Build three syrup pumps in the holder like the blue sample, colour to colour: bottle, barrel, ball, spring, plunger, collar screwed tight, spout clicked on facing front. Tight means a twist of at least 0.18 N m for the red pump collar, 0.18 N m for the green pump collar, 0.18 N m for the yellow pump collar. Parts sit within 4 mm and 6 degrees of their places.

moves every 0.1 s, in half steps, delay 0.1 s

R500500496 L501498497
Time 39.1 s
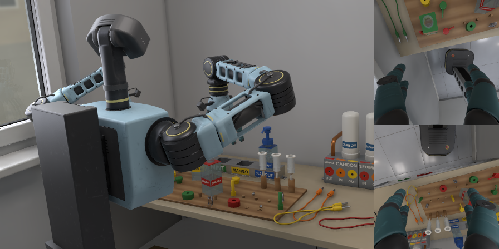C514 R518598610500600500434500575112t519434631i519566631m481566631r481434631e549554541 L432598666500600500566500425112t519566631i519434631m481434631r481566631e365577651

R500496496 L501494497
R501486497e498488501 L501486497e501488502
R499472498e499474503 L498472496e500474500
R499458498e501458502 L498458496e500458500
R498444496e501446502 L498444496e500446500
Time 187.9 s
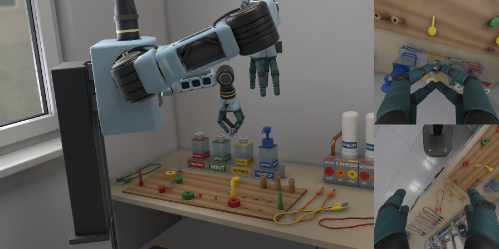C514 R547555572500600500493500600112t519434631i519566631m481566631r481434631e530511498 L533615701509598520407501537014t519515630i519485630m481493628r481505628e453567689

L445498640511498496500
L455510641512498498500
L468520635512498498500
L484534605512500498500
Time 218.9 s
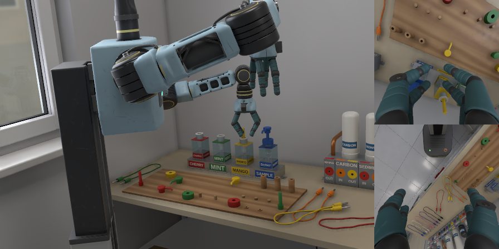C514 R547555572500600500493500600112t519434631i519566631m481566631r481434631e530511498 L546617679500600501402500520024t519521631i519480631m481480631r481520631e470574683

L528554358
L533556360
L535560362
L538562365
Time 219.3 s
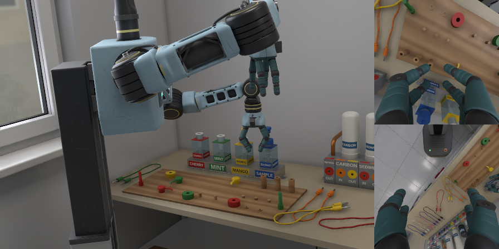C514 R547555572500600500493500600112t519434631i519566631m481566631r481434631e530511498 L551626657500600500402500520024t519521631i519480631m481480631r481520631e476581674

L541564366
L544564370
L544564371
L542560385
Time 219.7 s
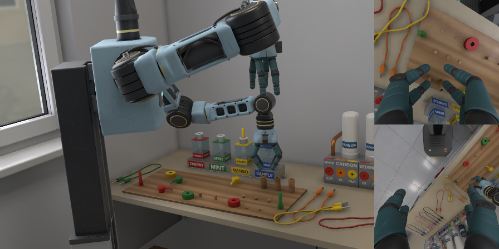C514 R547555572500600500493500600112t519434631i519566631m481566631r481434631e530511498 L558637636499600500402499520024t519521631i519480631m481480631r481520631e485587662

L536552405
L526536434
L514520462
hold
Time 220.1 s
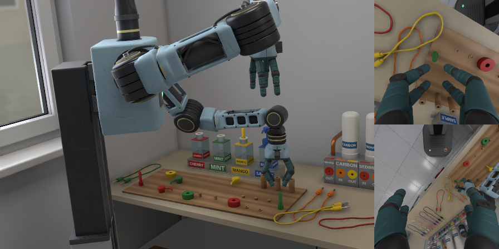C514 R547555572500600500493500600112t519434631i519566631m481566631r481434631e530511498 L564645621500600500402500520024t519521631i519480631m481480631r481520631e492589650

hold
hold
hold
hold
hold
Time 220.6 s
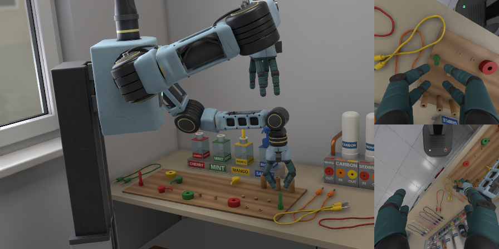C514 R547555572500600500493500600112t519434631i519566631m481566631r481434631e530511498 L564645620500600500402500520024t519521631i519480631m481480631r481520631e493589648

hold
L499500502
hold
hold
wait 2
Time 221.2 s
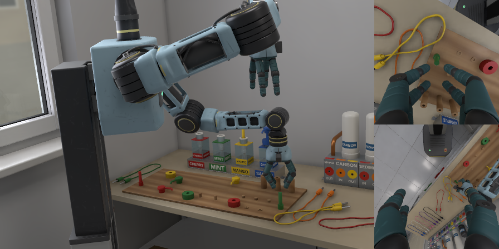C514 R547555572500600500493500600112t519434631i519566631m481566631r481434631e530511498 L564646620500600499402500520024t519521631i519480631m481480631r481520631e493589648

L498518499
L498538499502500499500
L497546497
L498540499
L498526499
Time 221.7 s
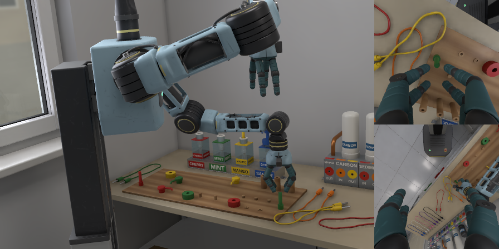C514 R547555572500600500493500600112t519434631i519566631m481566631r481434631e530511498 L565650620500600500402500520024t519521631i519480631m481480631r481520631e493589647

L498512499
hold
Lt500495500i500505500m500504500r500495500
hold
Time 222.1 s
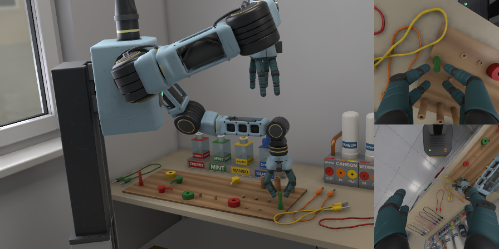C514 R547555572500600500493500600112t519434631i519566631m481566631r481434631e530511498 L564653620500600500402500520024t519521631i519480631m481480631r481520631e493589646

Li500505500m500504500r500495500
Lt500495500i500505500m500504500r500495500
Lt500495500i500505500m500504500r500495500
Li500505500m500504500r500495500
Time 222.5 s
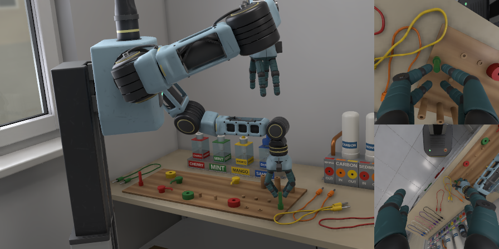C514 R547555572500600500493500600112t519434631i519566631m481566631r481434631e530511498 L564653620500600500402500520014t519515631i519485631m481484631r481514631e493590646

Li500505500m500504500r500495500
Lt500501500i500500499m500504500r500495500
Li500500499m500504500r500495500
Lm500504500r500495500
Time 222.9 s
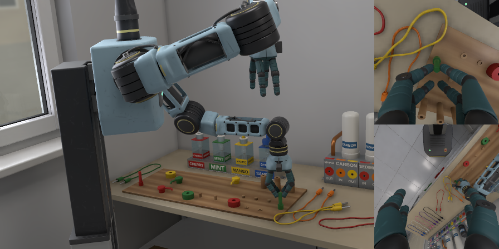C514 R547555572500600500493500600112t519434631i519566631m481566631r481434631e530511498 L564653620500600500402500520009t519513631i519488632m481489631r481509631e493590646

Lm500504500
Lm500504500
Lt500498499i500502499m500501499r500498499
Lt500495498i500507497m500506497r500493496
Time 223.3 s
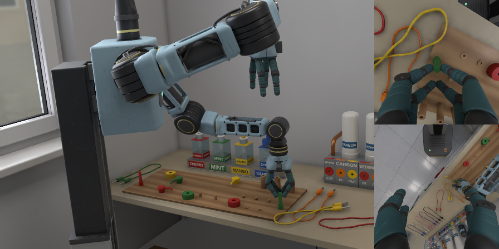C514 R547555572500600500493500600112t519434631i519566631m481566631r481434631e530511498 L564653620500600500402500520011t519514631i519487631m481492631r481506632e493590646

Lt500492497i500511496m500510495r500488494
Lt500491497i500513495m500513494r500487493
hold
hold
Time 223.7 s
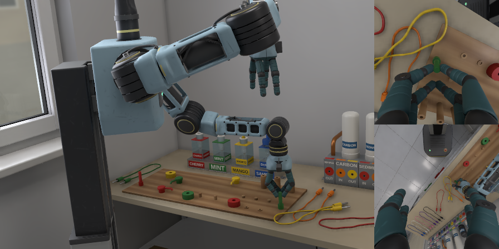C514 R547555572500600500493500600112t519434631i519566631m481566631r481434631e530511498 L564653620500600500402500520007t519512630i519488630m481492631r481504631e493590646

L497464503t500493497
L493432511502500499500
L484406538504500501500
L474400566506500500500
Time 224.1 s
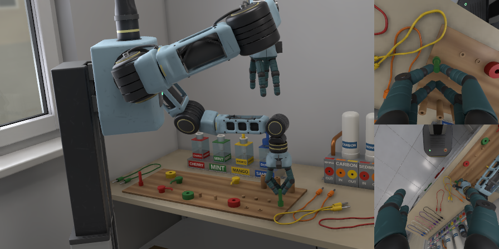C514 R547555572500600500493500600112t519434631i519566631m481566631r481434631e530511498 L564649620501600500402501520007t519512630i519488631m481493631r481504630e492589648

L463404593508500500500
L458410609508500500500
L455418618508500500500
L454426623509500501500
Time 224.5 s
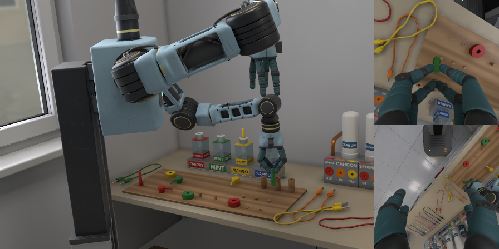C514 R547555572500600500493500600112t519434631i519566631m481566631r481434631e530511498 L560634633502600504402501520007t519512630i519488631m481493631r481504630e488587658

L452432625511500501500
L453436627511500501500
L452438630511500501500e449444587
L452440630510500499500e447434585
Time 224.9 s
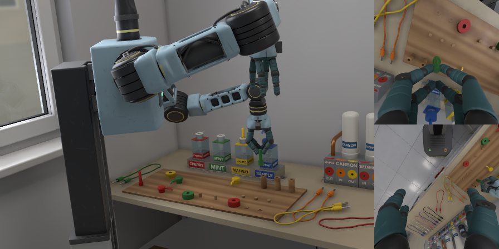C514 R547555572500600500493500600112t519434631i519566631m481566631r481434631e530511498 L553623653502600509402500520007t519512630i519488631m481493631r481504630e480583671

L450444632510500499500
L450448630510500499500
L450450630510500499500
L450452630511500501500
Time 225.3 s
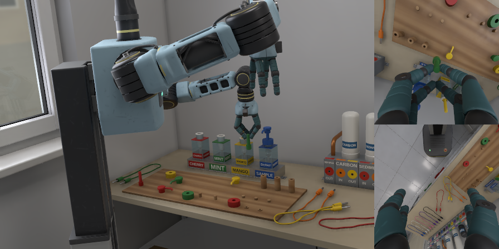C514 R547555572500600500493500600112t519434631i519566631m481566631r481434631e530511498 L545614674503599514402500520007t519512630i519488631m481493631r481504630e470572684

L450456632510500499500
L449460633510500499500
L449466635510500499500
L449472635510500499500e455472512
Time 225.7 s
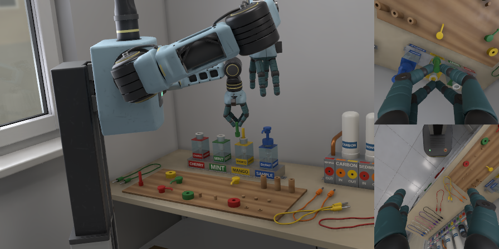C514 R547555572500600500493500600112t519434631i519566631m481566631r481434631e530511498 L538607696504598518402500520007t519512630i519488631m481493631r481504630e460562691

L450480637510500499500e463490503
L447492635511500501500
L449518628511500501500
L453542615511498501500
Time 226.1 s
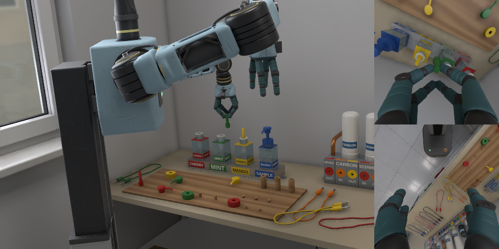C514 R547555572500600500493500600112t519434631i519566631m481566631r481434631e530511498 L530604718505597523402500520007t519512630i519488631m481493631r481504630e453558693

L466560579510498499500e490524488
L478564544e496526489
L488550516
hold
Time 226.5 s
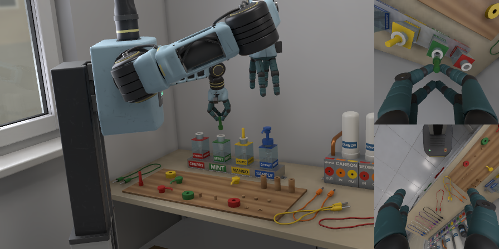C514 R547555572500600500493500600112t519434631i519566631m481566631r481434631e530511498 L525611733505596527402499520007t519512630i519488631m481493631r481504630e450561691

hold
hold
hold
hold
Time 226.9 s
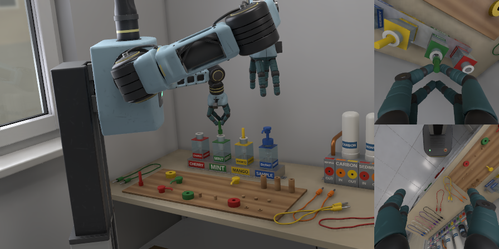C514 R547555572500600500493500600112t519434631i519566631m481566631r481434631e530511498 L524615734505596528402499520007t519512630i519488631m481493631r481504630e450562691

hold
hold
hold
L496496495
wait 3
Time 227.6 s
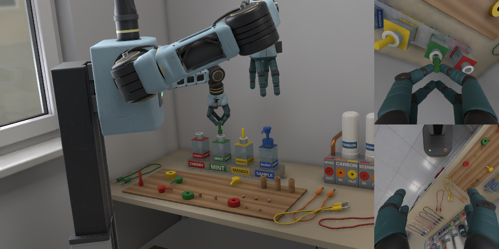C514 R547555572500600500493500600112t519434631i519566631m481566631r481434631e530511498 L524615734505596528402499520007t519512630i519488631m481493631r481504630e450563691

hold
L499502498
L502506499501500498500
L502508499
L499510498
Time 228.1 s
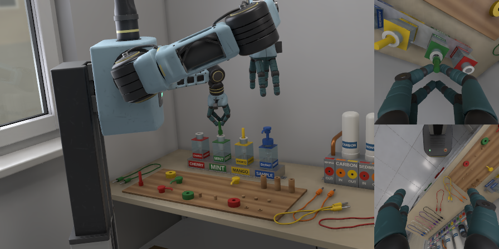C514 R547555572500600500493500600112t519434631i519566631m481566631r481434631e530511498 L525616734505596528402499520007t519512630i519488631m481493631r481504630e450563691

L496508495
L496504493498500499500
L498502499486502502500
L500502508470502505500t500494498i500513494
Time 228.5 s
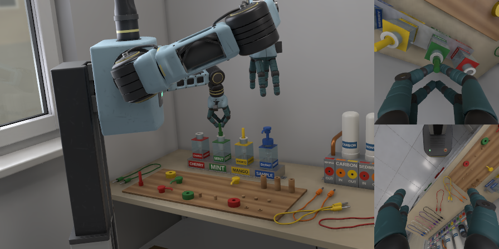C514 R547555572500600500493500600112t519434631i519566631m481566631r481434631e530511498 L524617734506596527402500520007t519512630i519488631m481493631r481504630e450563690

L504504520461500508500
L503506524457500509500
L503506522464500507500
L500506515474500504500
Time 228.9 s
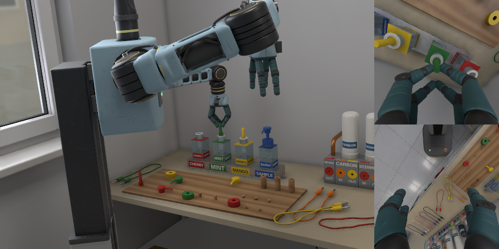C514 R547555572500600500493500600112t519434631i519566631m481566631r481434631e530511498 L525618736501600507402500520007t519512631i519489630m481493631r481504630e458561692

L500504506486500502500
L498504501
hold
L498502499500500500500
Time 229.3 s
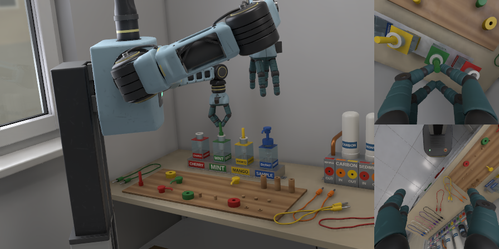C514 R547555572500600500493500600112t519434631i519566631m481566631r481434631e530511498 L525619738500600498402500520007t519512631i519489630m481493631r481504630e465560692

hold
hold
hold
Lt500496499i500506498m500506498r500494498
Lt500499500i500499500m500499500r500499500
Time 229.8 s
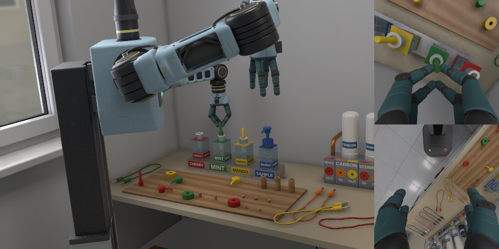C514 R547555572500600500493500600112t519434631i519566631m481566631r481434631e530511498 L525619738500600497402501520007t519512631i519489630m481492631r481504631e465560692

Lt500502500i500498500m500498500r500502500
Lt500504500i500496500m500496500r500504500
Lt500509500i500492500m500490500r500514500
Lt500509500i500491500
Lt500504500i500495501m500492500r500511500
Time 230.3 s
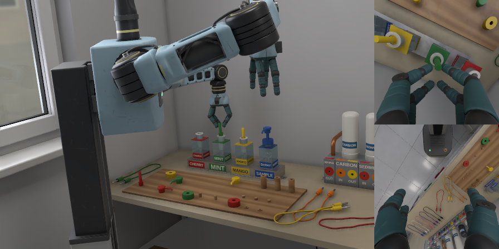C514 R547555572500600500493500600112t519434631i519566631m481566631r481434631e530511498 L526619738500600498402500520019t519518631i519483630m481486631r481511631e465560692

hold
L497484497502500499500r500503500
L497464497504500499500
L497456497
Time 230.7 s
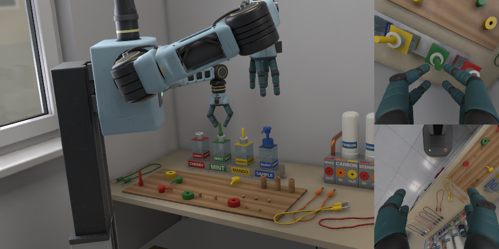C514 R547555572500600500493500600112t519434631i519566631m481566631r481434631e530511498 L525618738500600498402500520025t519521631i519480631m481481631r481519631e465560692

L496464495504500501500
hold
hold
L497498497500500500500
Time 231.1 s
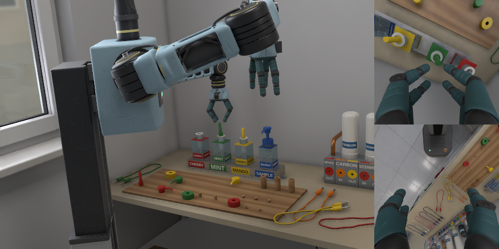C514 R547555572500600500493500600112t519434631i519566631m481566631r481434631e530511498 L525613738500600500402500520024t519521631i519480631m481480631r481520631e463558693

hold
L501498496
L513496488
L526496482
L526498482
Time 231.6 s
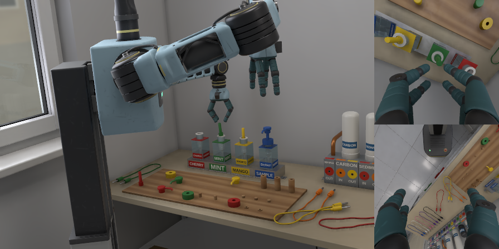C514 R547555572500600500493500600112t519434631i519566631m481566631r481434631e530511498 L527613737500600500402500520024t519521631i519480631m481480631r481520631e463558693

L515504487
L506514494
L502524499
L502536501t499500500
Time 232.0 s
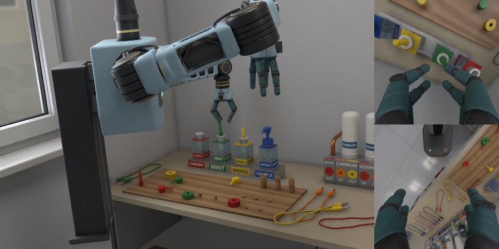C514 R547555572500600500493500600112t519434631i519566631m481566631r481434631e530511498 L530614736500600500402500520024t519520630i519480631m481480631r481520631e466559692

L503546503
L503538503t500501501
hold
Lt500503503
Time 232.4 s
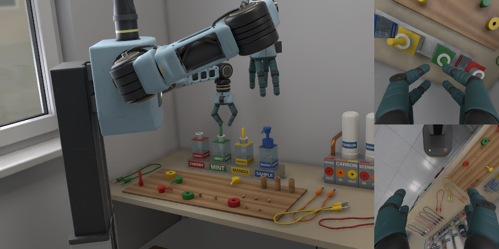C514 R547555572500600500493500600112t519434631i519566631m481566631r481434631e530511498 L530618736499600500402499520022t518518629i519480631m481480631r481520631e469561691

hold
Lt500504503
Lt500505503
hold
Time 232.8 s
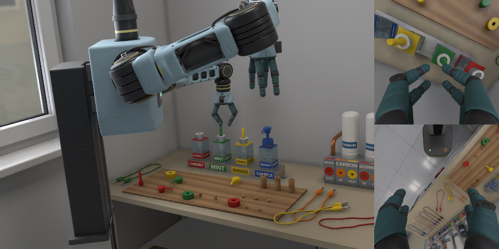C514 R547555571500600500493500600112t519434631i519566631m481566631r481434631e530511498 L530618736499600500402499520021t518517630i519480631m481480631r481520631e470561691

Lt501506503
Lt501506503
Lt501507503
hold
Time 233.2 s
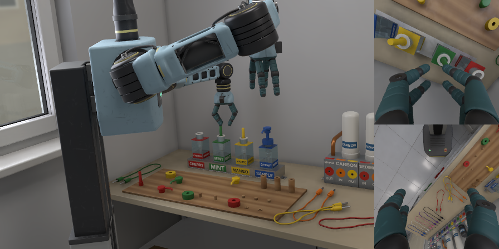C514 R547555571500600500493500600112t519434631i519566631m481566631r481434631e530511498 L530618736499600500402499520022t518518630i519480631m481480631r481520631e470561691

Lt501507503
hold
Lt501508503
hold
